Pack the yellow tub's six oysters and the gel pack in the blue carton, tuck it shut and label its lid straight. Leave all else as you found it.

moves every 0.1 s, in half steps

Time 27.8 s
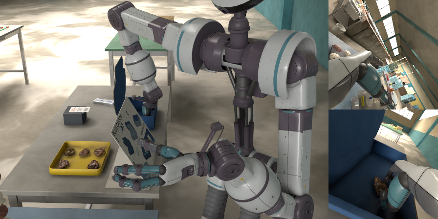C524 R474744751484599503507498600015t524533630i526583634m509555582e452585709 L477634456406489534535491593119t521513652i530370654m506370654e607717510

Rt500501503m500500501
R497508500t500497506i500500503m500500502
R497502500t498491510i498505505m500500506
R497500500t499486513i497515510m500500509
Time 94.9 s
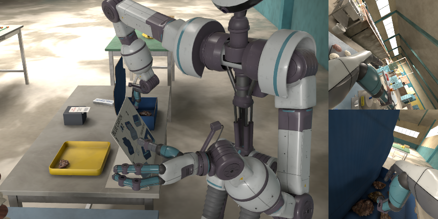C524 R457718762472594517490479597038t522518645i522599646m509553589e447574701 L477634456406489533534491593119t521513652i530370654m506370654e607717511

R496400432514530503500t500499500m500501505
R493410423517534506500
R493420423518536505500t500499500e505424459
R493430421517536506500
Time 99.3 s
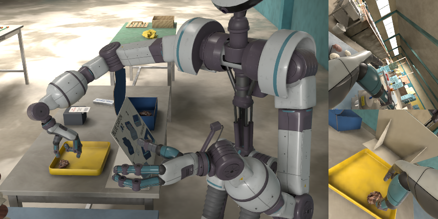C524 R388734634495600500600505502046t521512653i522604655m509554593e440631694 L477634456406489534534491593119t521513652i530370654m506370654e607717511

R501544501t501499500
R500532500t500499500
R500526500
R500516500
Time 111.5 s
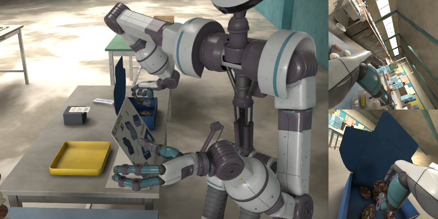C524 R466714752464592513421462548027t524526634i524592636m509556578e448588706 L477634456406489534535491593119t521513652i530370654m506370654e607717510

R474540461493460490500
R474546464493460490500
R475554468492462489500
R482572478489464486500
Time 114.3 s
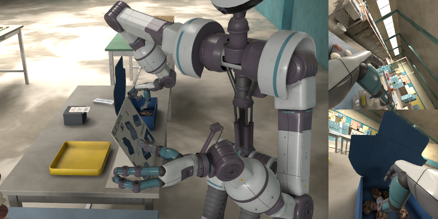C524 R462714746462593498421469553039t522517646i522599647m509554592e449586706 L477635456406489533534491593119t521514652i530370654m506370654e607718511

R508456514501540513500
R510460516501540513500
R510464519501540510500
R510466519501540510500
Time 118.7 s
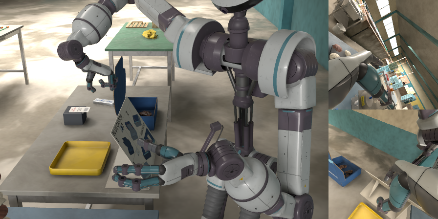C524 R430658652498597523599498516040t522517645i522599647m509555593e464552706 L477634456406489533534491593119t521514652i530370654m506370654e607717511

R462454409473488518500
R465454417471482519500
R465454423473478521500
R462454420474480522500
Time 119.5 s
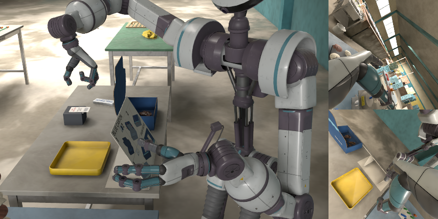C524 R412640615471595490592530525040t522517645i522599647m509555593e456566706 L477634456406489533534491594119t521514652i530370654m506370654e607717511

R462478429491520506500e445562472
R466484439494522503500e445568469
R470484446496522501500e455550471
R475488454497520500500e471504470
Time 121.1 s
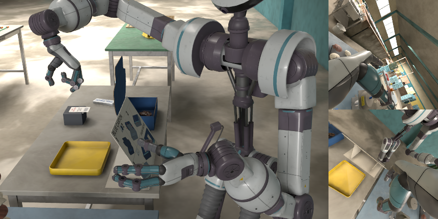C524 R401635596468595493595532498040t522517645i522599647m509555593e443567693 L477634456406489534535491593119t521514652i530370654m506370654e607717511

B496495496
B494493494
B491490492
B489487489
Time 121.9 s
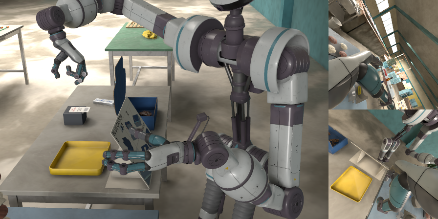C524 R401635621468595495594532492040t522517645i522599647m509555593e448567713 L468634477409489539540491591119t521514652i530370654m506370654e602717521

B478476479
B476474477
B474471476
B473469475
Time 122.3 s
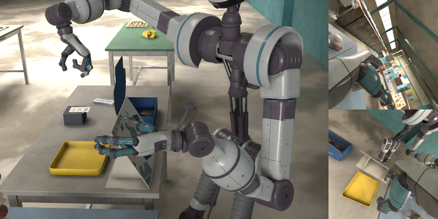C524 R403635646468595498594532486040t522517645i522599647m509555593e455567734 L461634498411489545546491588119t521514652i530370654m506370654e597717534

B471467473
B469466471
B467465470
B466464469
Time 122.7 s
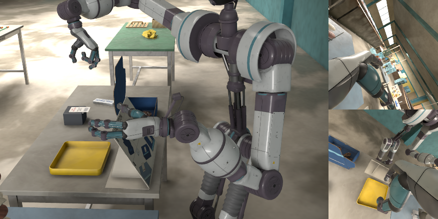C524 R406635674468595500593532479040t522517645i522599647m509555593e467567762 L454635523415489551552491585119t521514652i530370654m506370654e592717550

B465462468
B465461467
B464460466
B463459465
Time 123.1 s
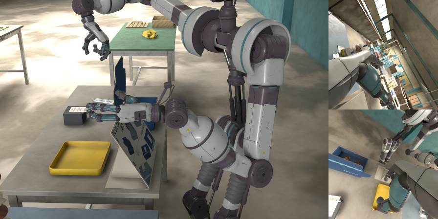C524 R415635711468595503590532471040t522517645i522599647m509555593e482567792 L447634555420489559560491580119t521514652i530370654m506370654e588717570

B462458465
B461458465
B461458465
B461458464
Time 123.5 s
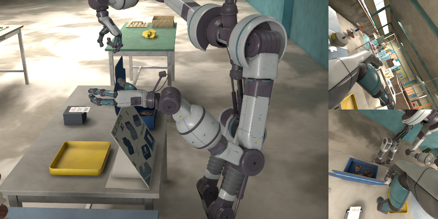C524 R429635754468595506586532461040t522517645i522599647m509555593e503567823 L444634595427489568568491572119t521514652i530370654m506370654e585717591

B461458464
B462459464
B462459465
B463459466
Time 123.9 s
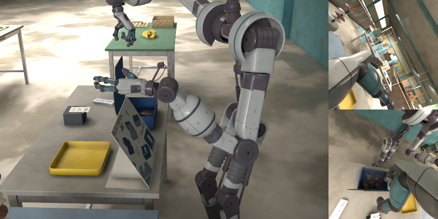C524 R445635790469595509582532452040t522517645i522599647m509555593e526567851 L445634631434489575575491565119t521514652i530370654m506370654e585717613

B463460466
B464461467
B465462468
B466463469
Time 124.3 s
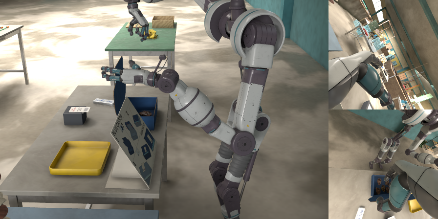C524 R462635818470595512578532446040t522517645i522599647m509555593e550567876 L448634660441489580580491559119t521514652i530370654m506370654e587717633

B467464470
B469466471
B471467472
B472469474
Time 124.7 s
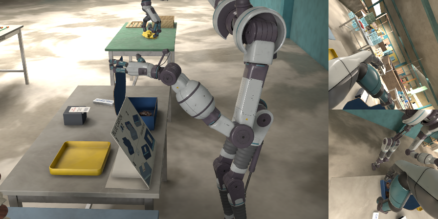C524 R483635849471595515572532439040t522517645i522599647m509555593e573567896 L455634692448489585586491551119t521514652i530370654m506370654e590717651

B474471476
B475473477
B478475479
B480477481
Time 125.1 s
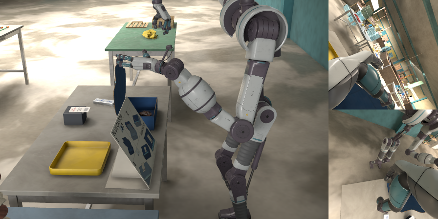C524 R499635868472595516568532434040t522517645i522599647m509555593e593567910 L461634714454489588589492546119t521514652i530370654m506370654e593717664

B482480483
R497500497501500499500 B484482485
B486485487
B488487489
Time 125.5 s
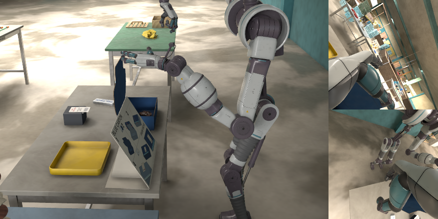C524 R509635879473595518566532432040t522517645i522599647m509555593e606567919 L465634726457489590590491542119t521514652i530370654m506370654e596717673

B490490491
B493492494
B496495496
hold
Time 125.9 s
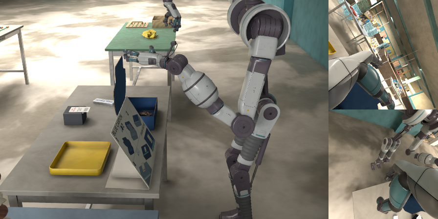C524 R515635885473595518565532431040t522517645i522599647m509555593e613567923 L468634733459489590591492541119t521514652i530370654m506370654e597717677

hold
hold
hold
hold
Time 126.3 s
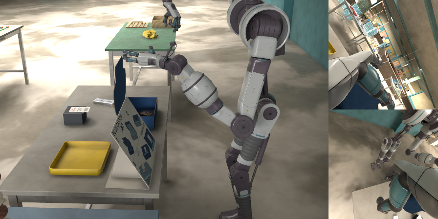C524 R514635884473595519565532431040t522517645i522599647m509555593e613567922 L467634733459489590591491540119t521514652i530370654m506370654e597717677

hold
hold
hold
hold
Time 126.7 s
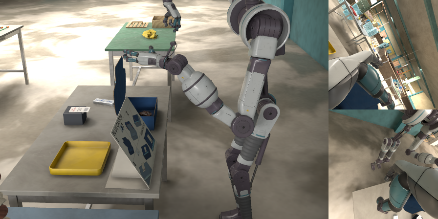C524 R514635885473595519565532431040t522517645i522599647m509555593e613567923 L467634733459489590591491540119t521514652i530370654m506370654e597717677

Ri500501500
Rt500495503i501506504m499500510
Rt501486507i504518508m498511535
Rt499477507i505522507m499545556
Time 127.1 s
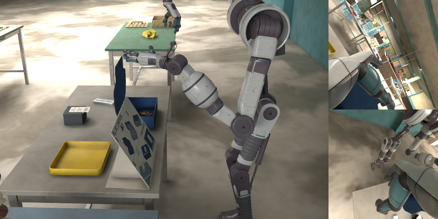C524 R514635885473595519565532431057t523507650i524612653m507558616e613567923 L467634733459489590591491540119t521514652i530370654m506370654e597717677

Rt500478504i507519503m501572549
Rt497484500i507509501m502555527
Rt500492499i506504500m502532504
Rt500496499i504504499m501514499
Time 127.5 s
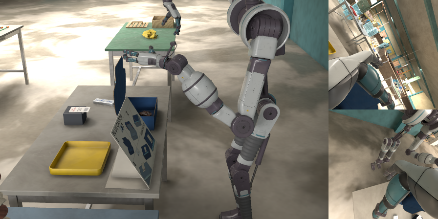C524 R514635885473595519565532431116t521488652i532626655m509622655e613567923 L467634733459489590591491540119t521514652i530370654m506370654e597717677

hold
Rm500506500
hold
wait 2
R497512500497504503500t500509501i500493501m500496500
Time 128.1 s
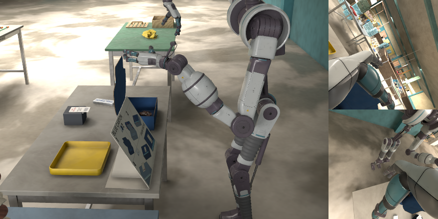C524 R514635885473595519565532431119t521487652i534630653m509630654e613567923 L467634733459489590591491540119t521514652i530370654m506370654e597717677

R490526498494510508500t500513501i500489501m500492500
R482550501488520514500t500515501i500487501m500489500
R473568504486526517500t500507500i500489500m500489500e524594524
R464590509484530518500t500506500i500495500m500489500e519598520
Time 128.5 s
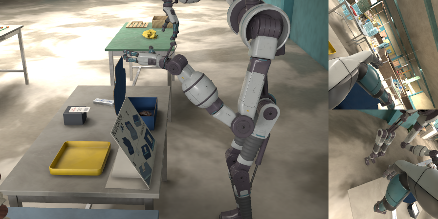C524 R510646885467593516551531420094t522502653i534614655m509618654e615579926 L468634733459489590591491540119t521514652i530370654m506370654e597717677

R455598511486530520500t500504500i500495500m500494500
R442600509487532518500m500495500
R432592504487532515500t500505500m500499500
R432572499488530511500t500508500i500497500m500497500e477656500
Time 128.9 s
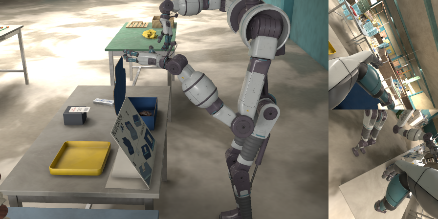C524 R498665886461591515528527408085t522506653i534611655m509612654e615600928 L468634733459489590591491541119t521514652i530370654m506370654e597717677

R435552496491524506500t499500500i500499500e465648489
R438534493494520506500t500498500e458612482
R431534489494520503500e449602476
R415540484492526500500
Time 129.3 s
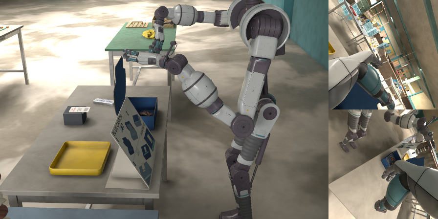C524 R485673885461591516513523404083t522506653i533610655m509610654e607626925 L468634733459489590591492540119t521514652i530370654m506370654e597717678

R394542477489530500500
R386538471489532500500
R387534464490530498500
R392534454490526498500e405572436
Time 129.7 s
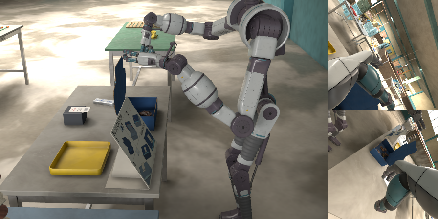C524 R465680880466593516495515401083t522506653i533610655m509610654e588645915 L467634733459489590591491541119t521514652i530370654m506370654e597717678

R399534444490524501500e411566433
R405536436490522501500
R411538431490520501500
R415536424490516501500
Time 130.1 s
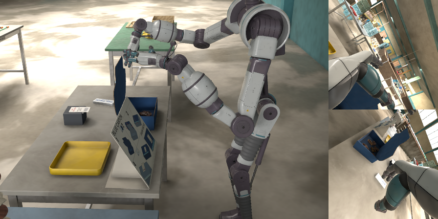C524 R444688865470594513479507402083t522506653i533610655m509610654e570657901 L467634733459489590591491541119t521514652i530370654m506370654e597717678

R422538417490514501500
R427536412491512503500
R432538410491510503500
R434538408491510503500
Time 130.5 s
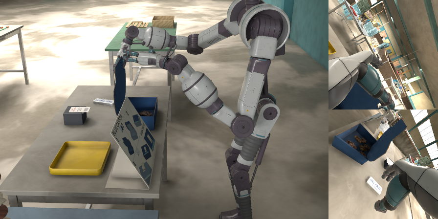C524 R429695847470595510471501404083t522506653i533610655m509610654e557663888 L467634733459489590591491541119t521514652i530370654m506370654e597717678

R434544411490510501500
R434550414491508503500
R438562427494508503500
R444574445497508503500
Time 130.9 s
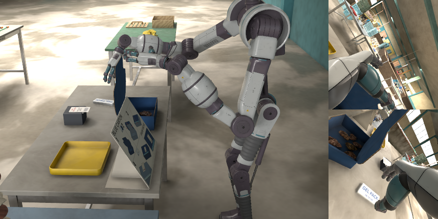C524 R416706830471595506466496406083t522506653i533610655m509610654e546668874 L467634733459489590591491541119t521514652i530370654m506370654e597717678

R457574470
R473560490503502503500
R489538503504502501500
R497518506
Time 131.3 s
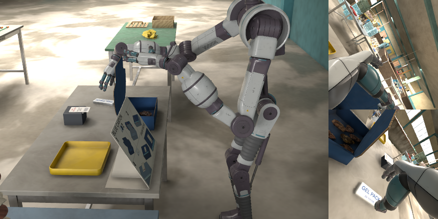C524 R410716828470595508464497407083t522506653i533610655m509610654e542670866 L467634733459489590591491540119t521514652i530370654m506370654e597717678

hold
hold
hold
R493514501
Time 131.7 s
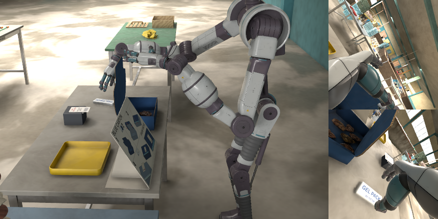C524 R411717828470595509464497407083t522506653i533610655m509610654e542670866 L467634733459489590591491540119t521514652i530370654m506370654e597717677

R484528504
R474550505
R467562506500502500500
R473570504
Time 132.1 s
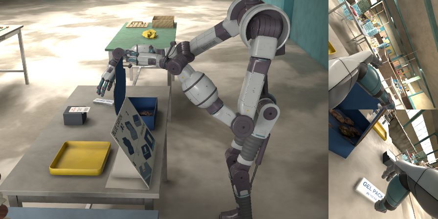C524 R405727829471595508463497407083t522506653i533610655m509610654e539670860 L467634733459489590591491541119t521514652i530370654m506370654e597717678

R483570503
R494560503
R497548503
R499536501
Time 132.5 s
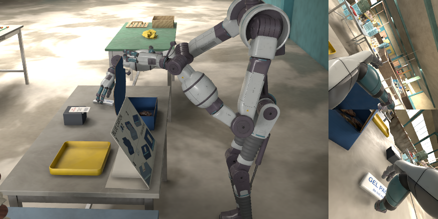C524 R404739830470595508463497407083t522506653i533610655m509610654e536671854 L467634733459489590591491540119t521514652i530370654m506370654e597717678

R500528500
R500516500
hold
hold
hold
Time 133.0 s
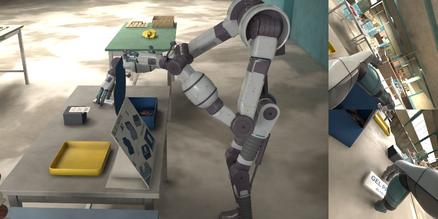C524 R404742830470595509463497407083t522506653i533610655m509610654e535671852 L467634733459489590591491540119t521514652i530370654m506370654e597717677

Rt500505500i500497500m500497500
Rt500508500i500493500m500493500
Rt500511500i500490500m500490500
Rt500512500i500489500m500489500
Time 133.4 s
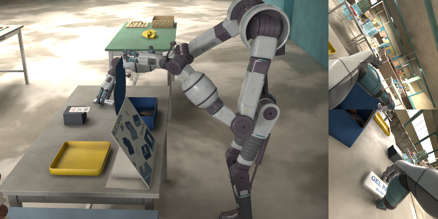C524 R404742830470595509463497407067t522515653i533602655m509602654e535671852 L467634733459489590591491540119t521514652i530370654m506370654e597717677

Rt500511500i500489500m500489500
Rt500510500i500489500m500489500
Rt500496500i500493500m500493500
Rt500502500i500500499m500500499
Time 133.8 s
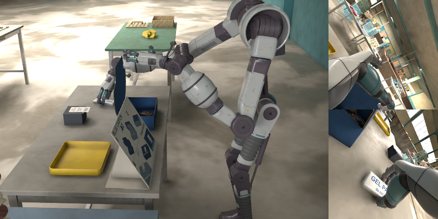C524 R404742829470595509463497407055t522517653i534593655m509593655e535671852 L467634733459489590591491540119t521514652i530370654m506370654e597717677

Rt500508499i500500499m500500499
Rt501515498i500499499m500500499
Rt501512499m500497499
Rt501511499i499493500m500493499
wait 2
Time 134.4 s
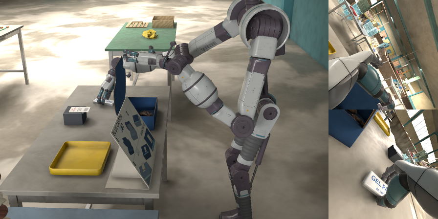C524 R404742830470595509463497407053t522521653i534594655m509595654e535671852 L467634733459489590591491540119t521514652i530370654m506370654e597717677

hold
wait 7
R499486501499498501500
R499466501496496501500
R500436503493494504500
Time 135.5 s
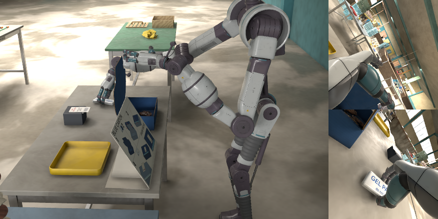C524 R404740830470595508464496407053t522521653i533594655m509595654e536671853 L467635733459489590591491540119t521514652i530370654m506370654e597717677

R506414506490492504500
R522406523491492506500e526492556
R539410540493496507500e545498573
R558436563496502507500e569514586
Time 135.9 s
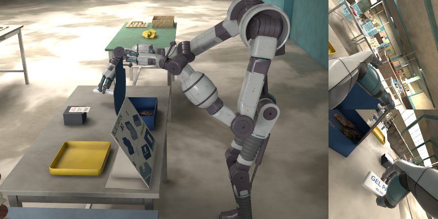C524 R407721833465594501468489406053t522521653i533594655m509595654e541670864 L467634733459489590591491540119t521514652i530370654m506370654e597717677

R574464573498506507500e586524586
R586490575503510506500e599528588
R594492565504512504500
R603488540503510500500
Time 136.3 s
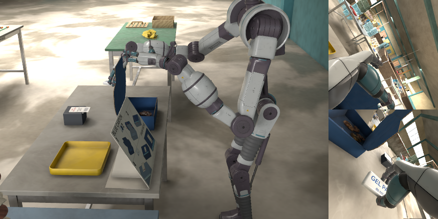C524 R421716846462592504464489407053t522521653i533594655m509595654e561674881 L467634733459489590591491540119t521514652i530370654m506370654e597717677

R610484516501506499500
R609474492500504497500
R609472478499502496500
R607470464499500493500
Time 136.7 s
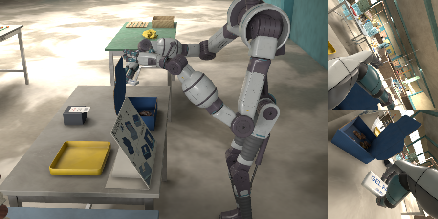C524 R445711848463592507459490409053t522521653i533594655m509595654e580675895 L468634733459489590591491540119t521514652i530370654m506370654e597717677

R603470457497500491500
R598468449496500490500
R596468447496500490500
R592466442496498490500
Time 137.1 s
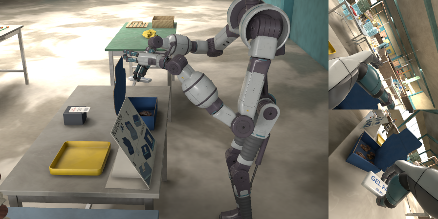C524 R466705838467594506459491409053t522521653i533594655m509595654e593671902 L467634733459489590591491540119t521514652i530370654m506370654e597717677

R590466438496500490500
R585468429495502489500
R578472422490506487500
R565476412488510484500
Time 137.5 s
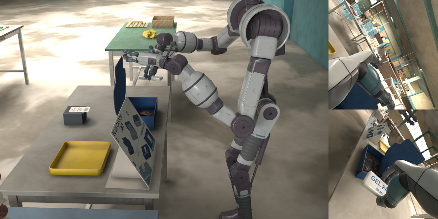C524 R482699826473596504457492410053t522521653i533594655m509595654e599669906 L467634733459489590591491540119t521514652i530370654m506370654e597717677

R548482403485514481500
R523492397485520479500
R498502397482524478500
R472510402482528478500
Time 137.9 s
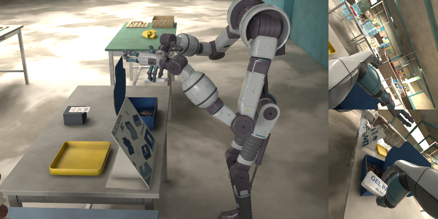C524 R490696804487599496444489418053t522521653i533594655m509595654e593678897 L468634733459489590591491541119t521514652i530370654m506370654e597717678

R456516412481530480500e442566411
R442522417482530481500
R435528421482530481500
R428534422485526484500
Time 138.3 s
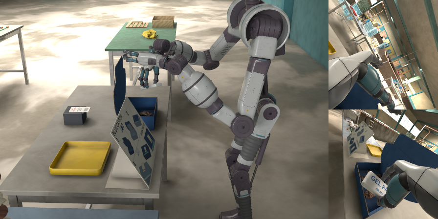C524 R480701786500599484426489433053t522521653i533594655m509595654e580690879 L467634733459489590591491541119t521514652i530370654m506370654e597717678

R426540421486520488500
R428550422492510494500
R433554428497500500500
R450558443504484510500
